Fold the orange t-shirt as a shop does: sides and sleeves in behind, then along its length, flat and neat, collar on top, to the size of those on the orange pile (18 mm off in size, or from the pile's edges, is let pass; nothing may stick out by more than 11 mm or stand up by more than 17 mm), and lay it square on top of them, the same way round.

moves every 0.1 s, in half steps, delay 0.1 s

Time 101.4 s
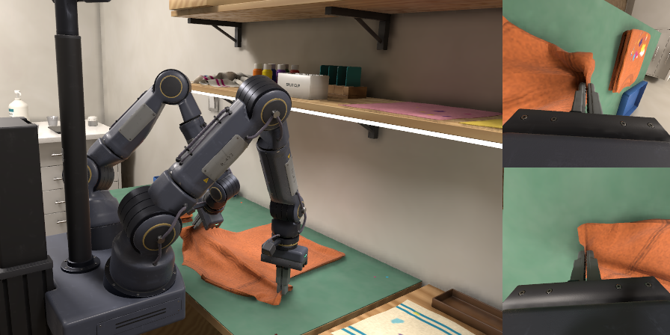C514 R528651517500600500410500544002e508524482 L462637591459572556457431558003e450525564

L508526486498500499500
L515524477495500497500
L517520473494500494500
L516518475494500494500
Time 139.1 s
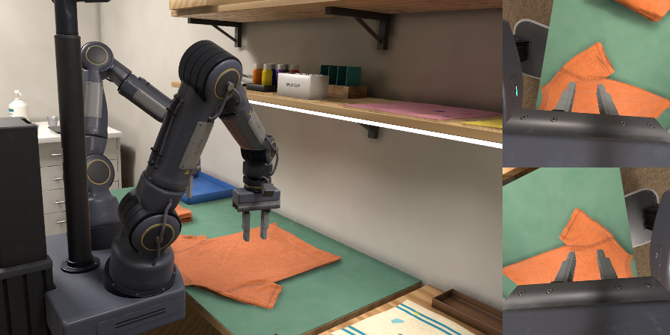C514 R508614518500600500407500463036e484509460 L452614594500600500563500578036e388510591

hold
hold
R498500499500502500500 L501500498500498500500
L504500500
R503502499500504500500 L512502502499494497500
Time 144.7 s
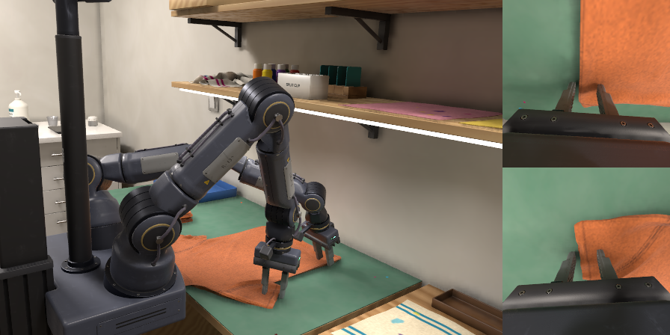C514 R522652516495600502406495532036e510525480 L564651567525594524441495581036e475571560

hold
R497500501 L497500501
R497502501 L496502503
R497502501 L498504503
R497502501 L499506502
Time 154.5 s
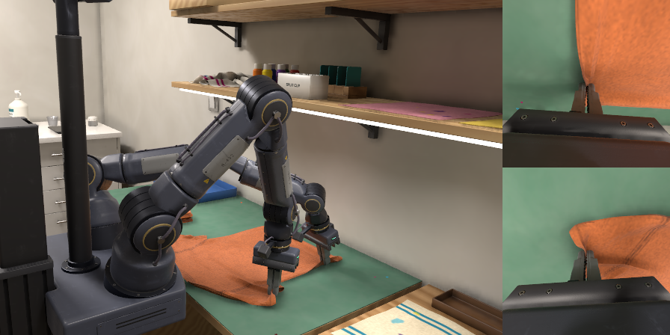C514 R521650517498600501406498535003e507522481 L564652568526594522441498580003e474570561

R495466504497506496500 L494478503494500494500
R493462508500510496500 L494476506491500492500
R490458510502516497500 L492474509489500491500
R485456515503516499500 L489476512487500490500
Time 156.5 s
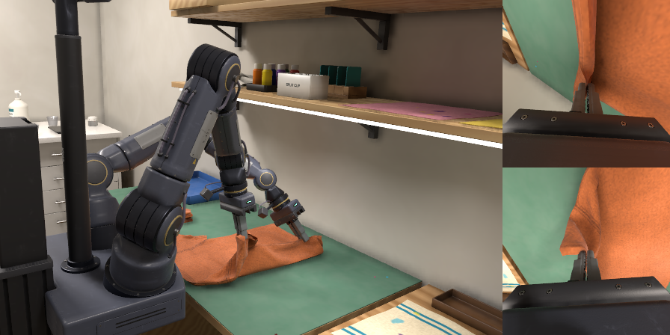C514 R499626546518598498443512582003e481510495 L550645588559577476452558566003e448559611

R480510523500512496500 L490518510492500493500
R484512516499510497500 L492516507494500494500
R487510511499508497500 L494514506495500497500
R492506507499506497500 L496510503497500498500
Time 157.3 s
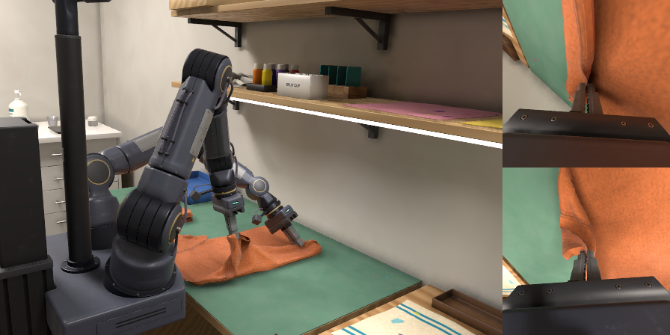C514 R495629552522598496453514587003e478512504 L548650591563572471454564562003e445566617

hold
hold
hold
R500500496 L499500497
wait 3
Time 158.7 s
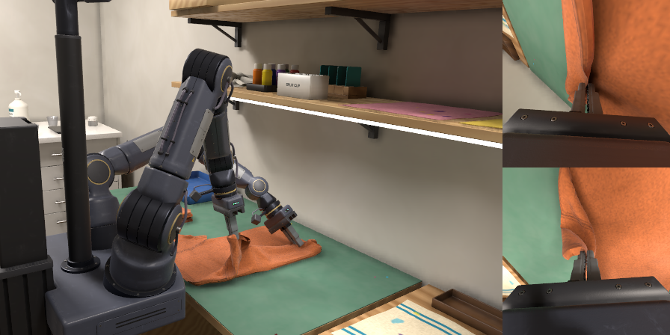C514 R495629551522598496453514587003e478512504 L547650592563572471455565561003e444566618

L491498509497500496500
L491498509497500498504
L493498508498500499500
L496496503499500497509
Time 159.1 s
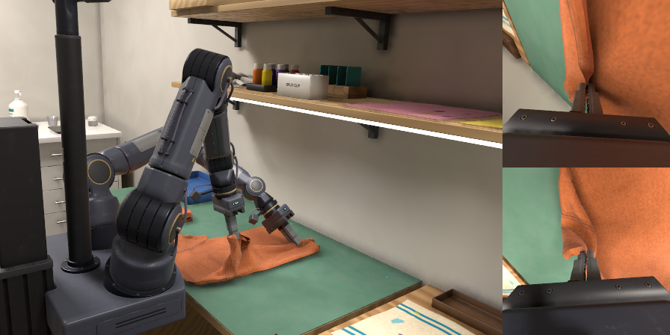C514 R495629551522598496453514587003e478511503 L545650594565570470456567560003e441568621

L497496501
L497496501500500500508
L497494501
L497492501500500500503
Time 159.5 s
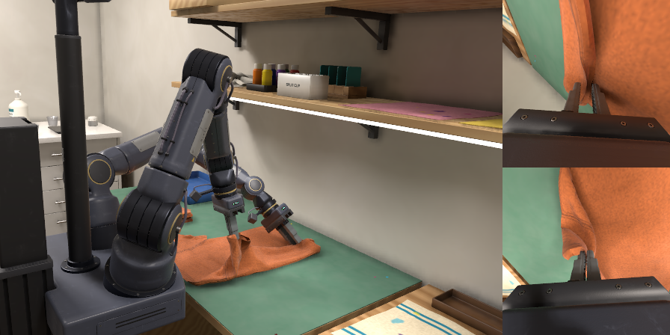C514 R495629551522598496453514587003e478511503 L545649594565569469456567560020e440568621

L495490504502500501500
L491488509503500502500
L483484514505500503500
L477482521504500505505
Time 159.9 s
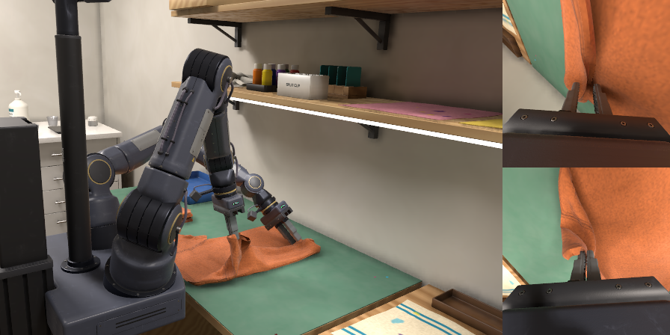C514 R495629551522598496453514587003e478511503 L544647596564571471456566561023e439565621

L471476527504500505500
L467476530507502504500
L465474531510504506500
L461472533515508511503
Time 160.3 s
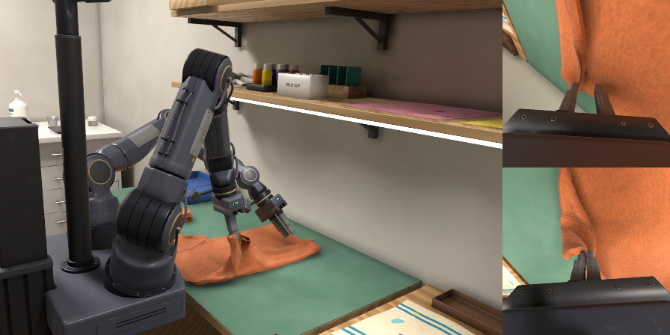C514 R495629551522598496453514587003e478511503 L538643601562573473454562563028e435560622

L453468535516510512500
L446466534516508512500e466460499
L440466537516508512500e462460499
L435464539515510513503
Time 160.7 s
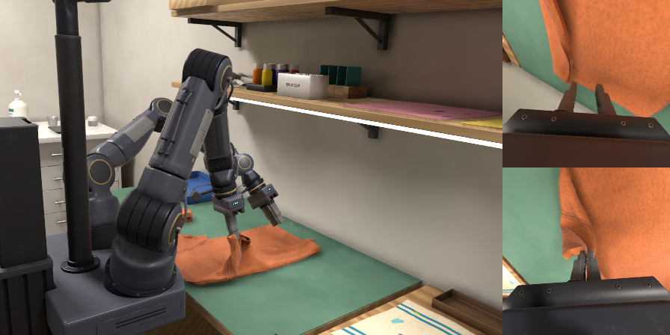C514 R495629551522598496453514587003e478512503 L529637609555581478454551572031e428551622

L433466538515510513500
L430468539516508512500
L429474536516508512500
L428478535515510511500
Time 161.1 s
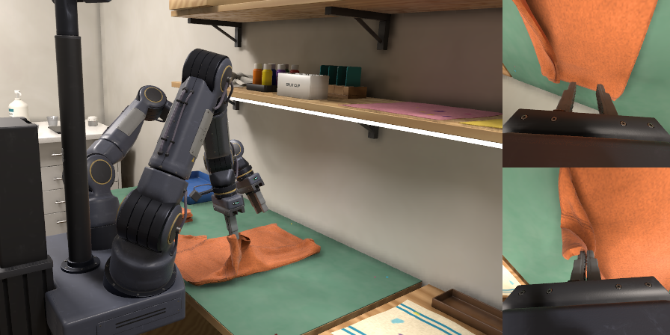C514 R495629551522598496453514587003e478512503 L515630618546587485455538581034e419541620

L430484532514512512500
L430486532513514514503
L430490527510516515500
L429492524509518517500
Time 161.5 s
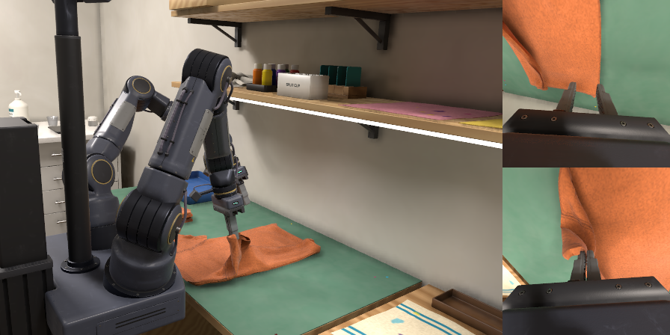C514 R495629551522598496453514587003e478512503 L498626626536593491460524589034e408533618

L427494523509520517500
L426494522507520516500
L422494520507520516500
L420496520507520516500
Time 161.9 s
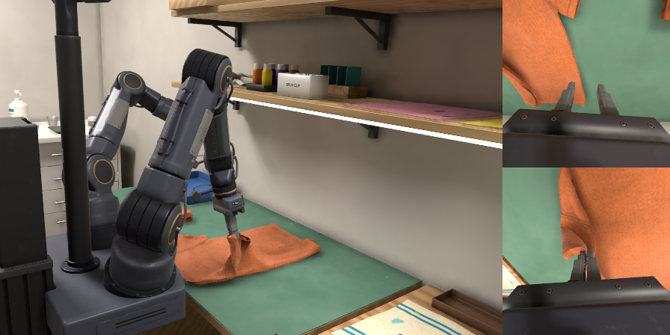C514 R495629551522598496453514587003e478512503 L484625631526596492470516594037e403531617

L422496516507520516500e466488495
L423496514507518516500
L427496512507518516500
L431498509506516515500
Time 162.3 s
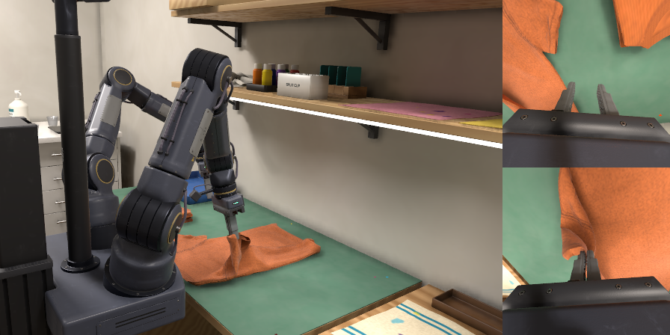C514 R495629551522598496453514587003e478511504 L467625635514599495483508598037e395527615

L439498507505514512500
L446498506506512510500
L456498505505510507500
L464498503503508506500
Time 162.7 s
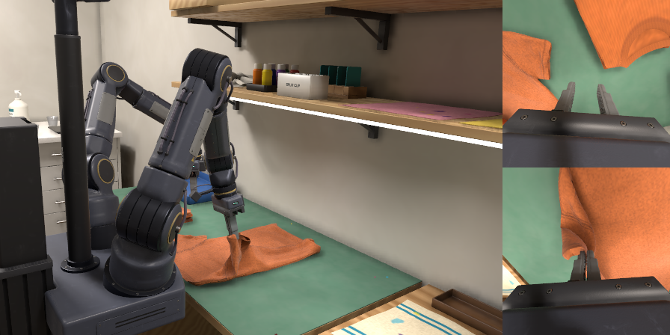C514 R495629551522598495453514587003e478511504 L454625638504600498493502600037e390524612

L475498500502506505500
L485498498503504504500
L494498499
hold
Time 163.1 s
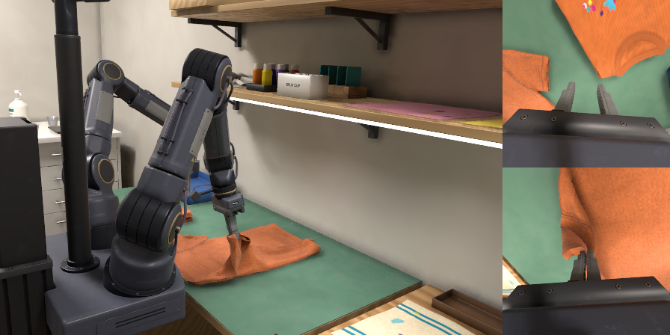C514 R495629551522598496453514587003e478511504 L448625638501600500498500600037e388523611

hold
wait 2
L500498496
hold
hold
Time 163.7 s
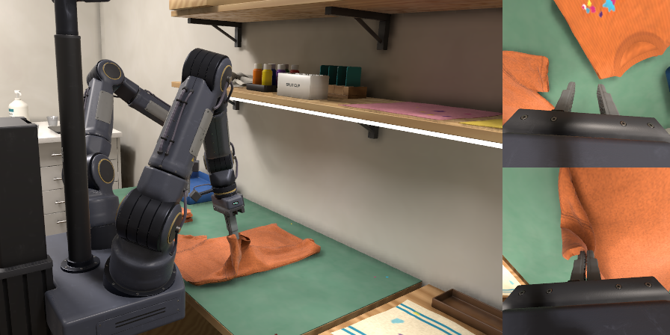C514 R495629551522598496453514587003e478511504 L448625638501600500498500600037e388523611

hold
R497500501498502499500
R495502504496504495500
R490506510492508493500
R485510515490510494500
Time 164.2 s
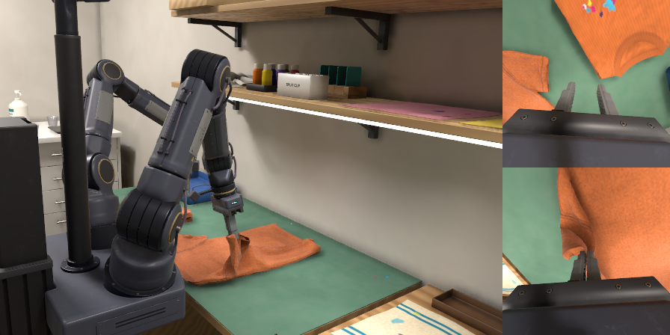C514 R494630552523597493455517588003e477512505 L448625638501600500498500600037e388523611

R484514516486514492500
R484514516485514489500
R483516518485514489500
R485516519485516489500
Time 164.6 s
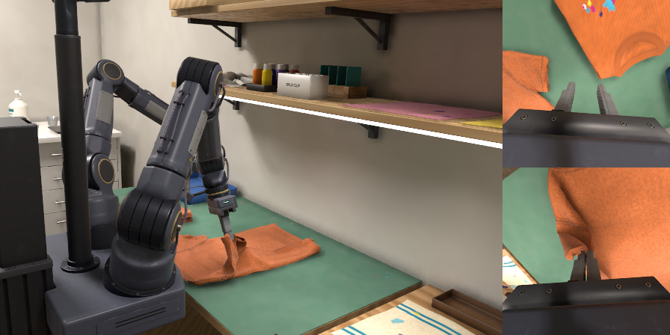C514 R490633557529593479467531589003e471518519 L448625638501600500498500600037e388523611

R486518517484516491500
R485518515483514493500
R485520515483514493500
R485520515485514494500
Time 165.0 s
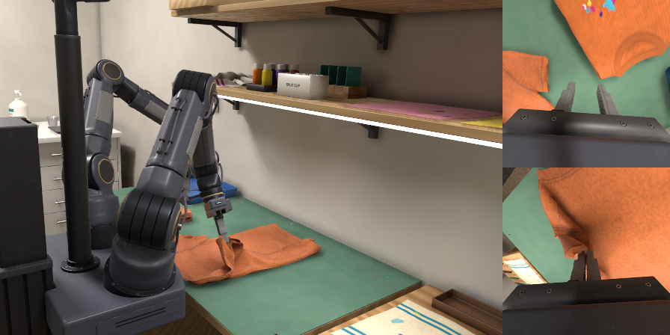C514 R488637560531589466477542588003e468523528 L448625638501600500498500600037e388523610

R485522515485514494500
R488522514483514493500
R489524512482512495500
R489526512482510495500
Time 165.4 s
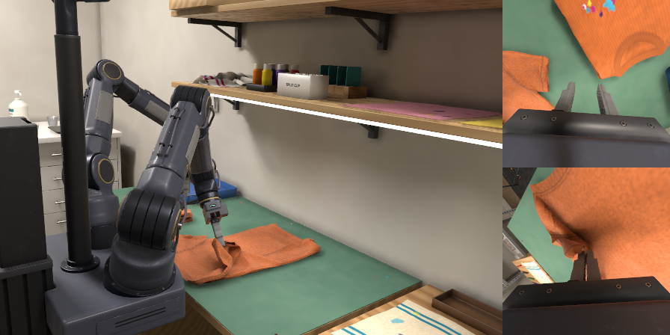C514 R484642564531581450490555583003e464536541 L448625638501600500498500600037e388523610

R490528510484508496500
R492526509489506496500
R494520506490504497500
R496512503494502499500
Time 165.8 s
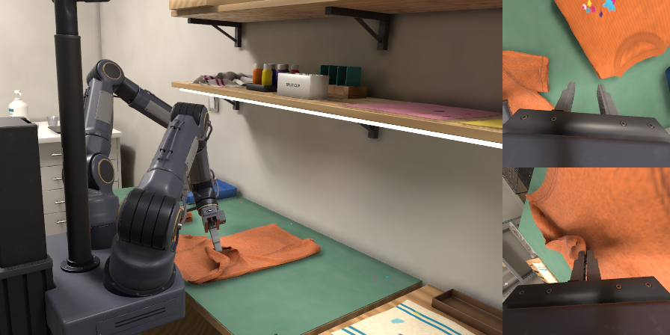C514 R483647567530575442495562578003e463545547 L448625638501600500498500600037e388523610

hold
hold
hold
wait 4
R498500499498502499500
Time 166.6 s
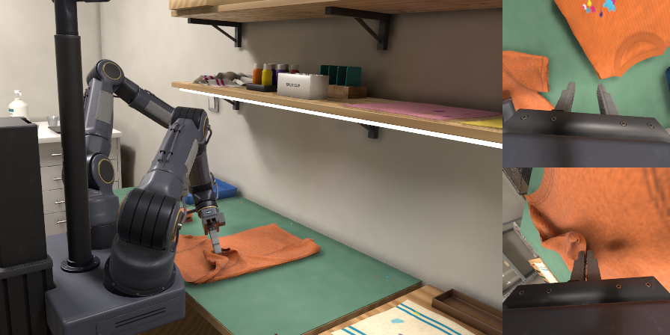C514 R483649567530574440495564577003e462548548 L448625638501600500498500600037e388523610

hold
R497502501497500501500
R496502503496500500510
R496502503496500500505
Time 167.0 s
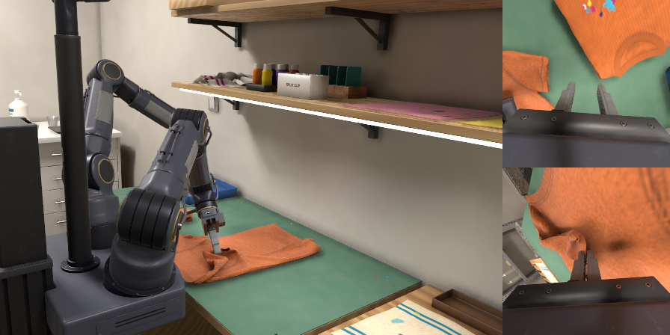C514 R482649567530573438496565576003e462549549 L448625638501600500498500600037e388523610

R499500502497500501512
R500496500
R500494500500500500517
R497492501
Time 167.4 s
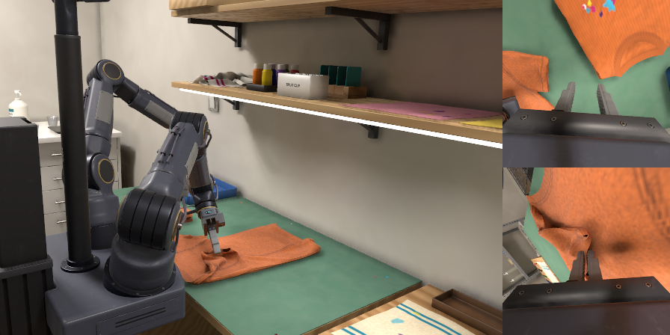C514 R482649568529572437496567574005e462551550 L448625638501600500498500600037e388523610

R498490503503498499517
R497484514506498501500
R494480527509496500500
R493476533511494501500
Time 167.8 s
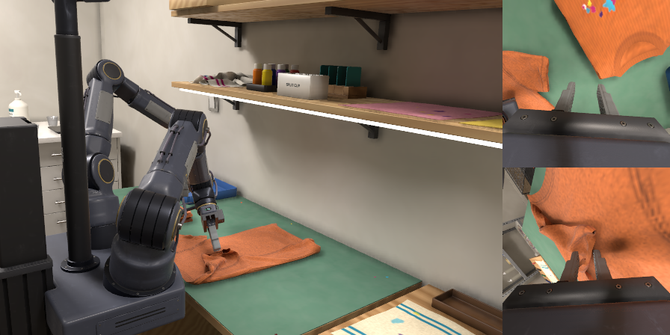C514 R481646572530574440494564577024e461549549 L448625638501600500498500600037e388523610

R494472531512494502500
R498472520514492503500
R499474506518488505500e510458474
R499474497518484508500
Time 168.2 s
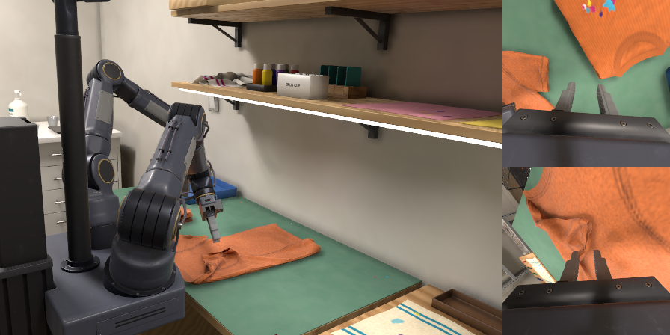C514 R480641577532581450487556582024e461543545 L448625638501600500498500600037e388523610

R501472494519482511500
R500474491521482512500
R501474489521484512500
R502474488521484512500
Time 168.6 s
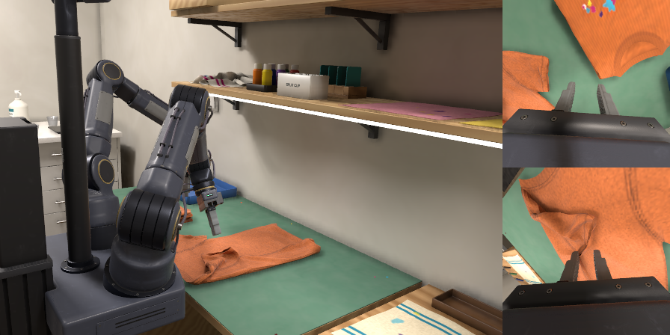C514 R481635576530589467472541587024e465530536 L448625638501600500498500600037e388523610

R503472483521482512500
R504472477521482512500
R506472473521482512500
R505474471521484512500
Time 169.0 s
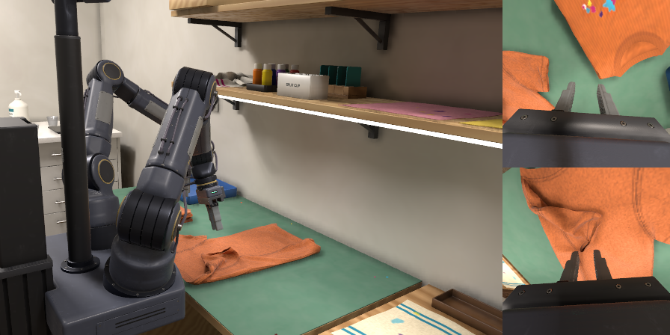C514 R482630572525596486458524587024e470520523 L448625638501600500498500600037e388523610

R505474466521482512500
R507474463519484511500
R508476461517486510500
R507478463514488508500
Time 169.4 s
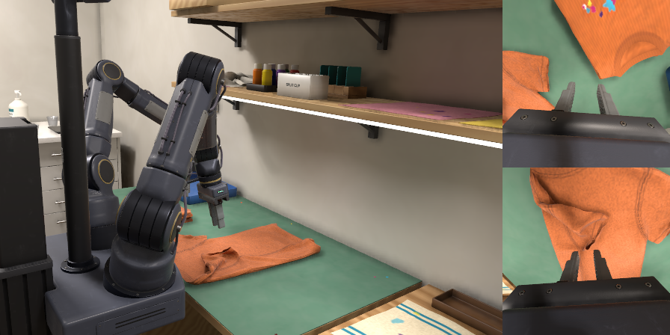C514 R483624564518598503446508584024e475512506 L448625638501600500498500600037e388523610

R505482466510490506500
R505488475509492505500
R504492481
R500496491502498501500
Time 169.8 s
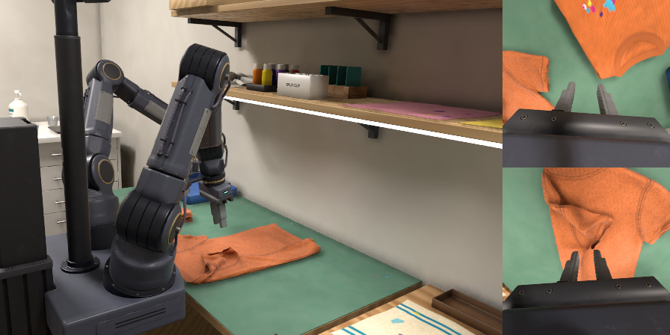C514 R484622559515598510441500581024e477509497 L448625638501600500498500600037e388523610

hold
hold
R498500495
R497504494499500502500
R495508493
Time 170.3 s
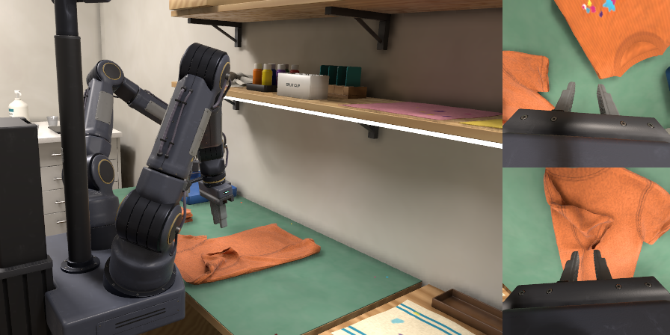C514 R484622559514598510441500581024e477509497 L448625638501600500498500600037e388523610

R492512489498500503496
R488516484498500503500
R487520481497500505492
R486522481497500505500
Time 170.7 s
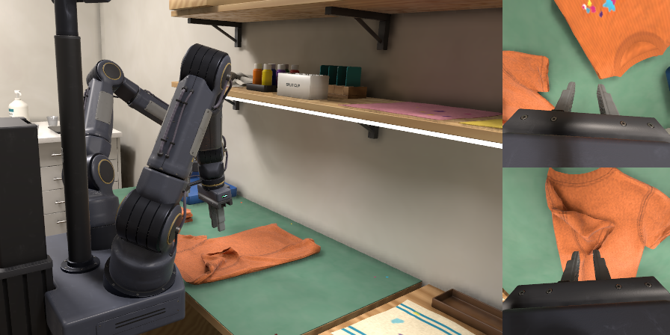C514 R482624557512599509441500581020e478510498 L448625638501600500498500600037e388523610

R482526479494500506495
R482528479494500506500
R483532477495500509497
R483534477495500509500
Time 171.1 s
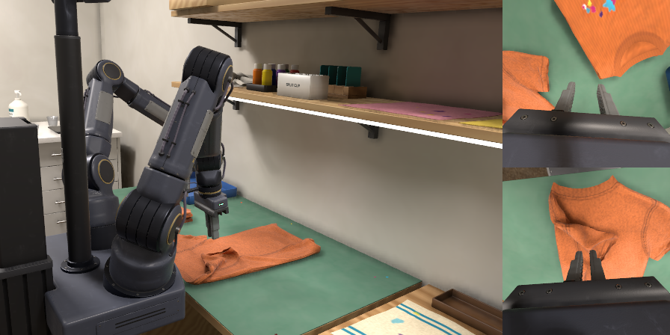C514 R479631553507600505441500581006e480511501 L448625638501600500498500600037e388523610

R487534479495500509493
R490536485493500508500
R495538488494500506500
R498540492498500503500
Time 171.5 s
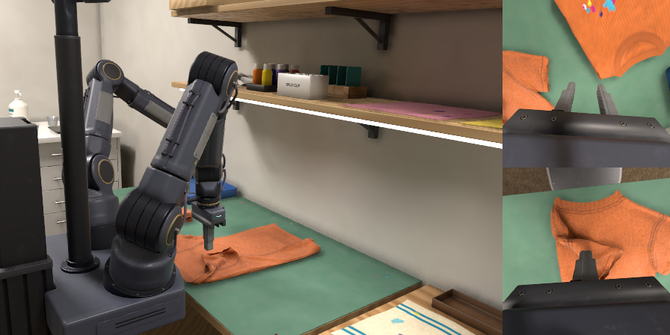C514 R476638549502600501441500581000e482514505 L448625638501600500498500600037e388523610

R498544492
R499542493
R499538493
R499530493
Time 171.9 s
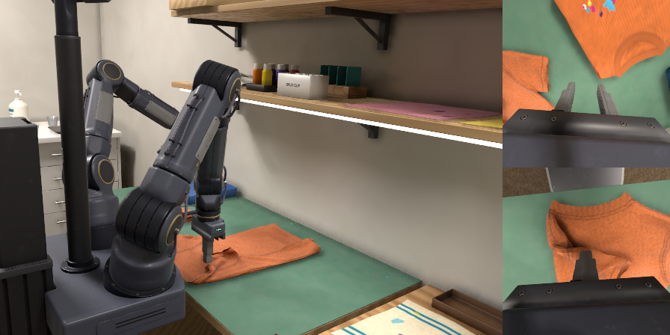C514 R476647548500600500441500581000e483518513 L448625638501600500498500600037e388523610

R499522493
R501510487
R504502477
R508498470
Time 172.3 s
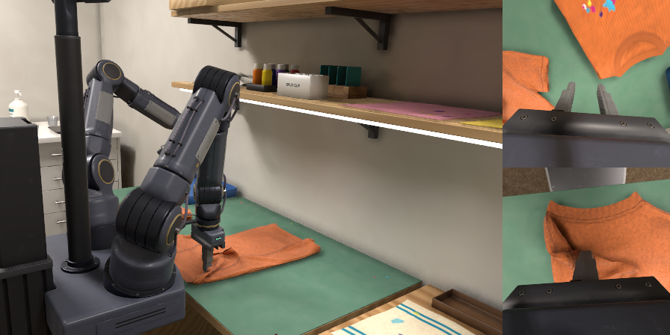C514 R476652546500600500441500581000e482520517 L448625638501600500498500600037e388523610

R509498464
R508500465
R506498473
R504486484
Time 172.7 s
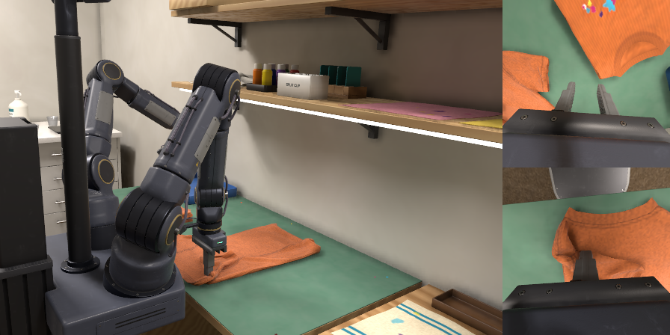C514 R478652540500600500441500581000e483519515 L448625638501600500498500600037e388523610

R503474495
R501464498
R503456502e516482451
R509466509e518490464
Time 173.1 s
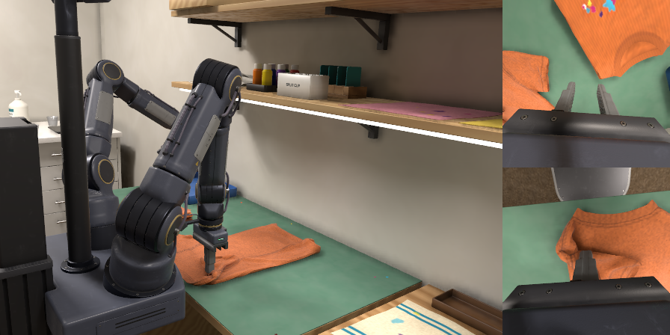C514 R478646539500600500441500581000e484515506 L448625638501600500498500600037e388523610

R515482518e514500487
R527490538e519512504
R537492557e523520515
R539496561e524522523
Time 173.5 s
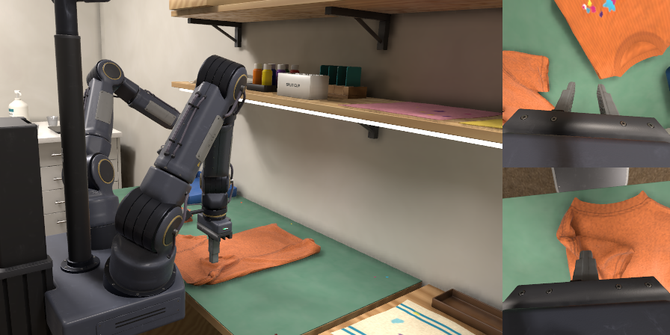C514 R482642543500600500441500581000e487516504 L448625638501600500498500600037e388523611

R533498555e519522524
R521508537500500500500
R511520522
R505534512
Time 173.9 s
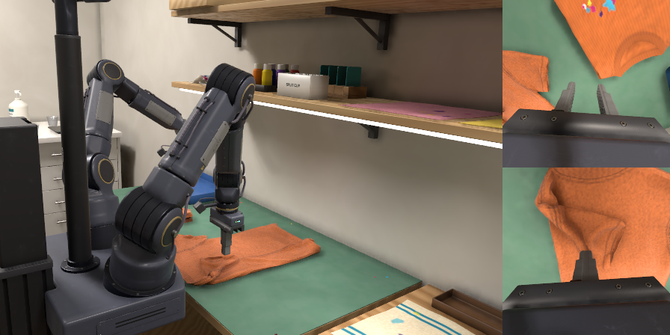C514 R489643555500600499441500581000e492521510 L448625638501600500498500600037e388523610

R502540508
R501532510
R503518515
R502508529
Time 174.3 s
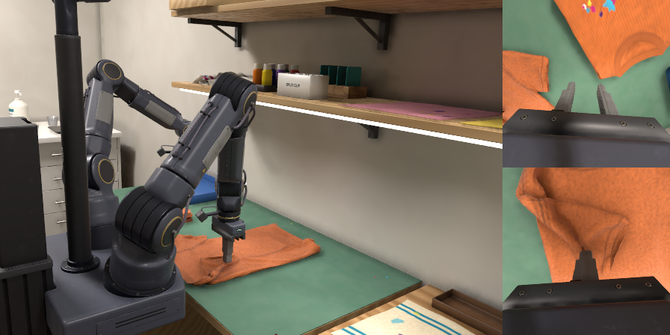C514 R490650558500600499441500581000e492525516 L448625638501600500498500600037e388523610

R501502539
R500500548
R500500553
R498500552
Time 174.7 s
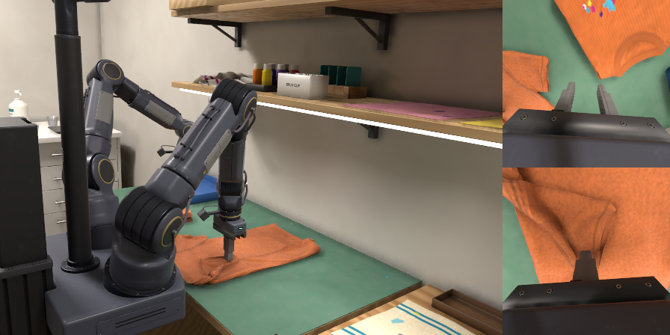C514 R490651567500600499441500581000e492530522 L448625638501600500498500600037e388523610

R499500550
R499500543
R499498531
R497492517
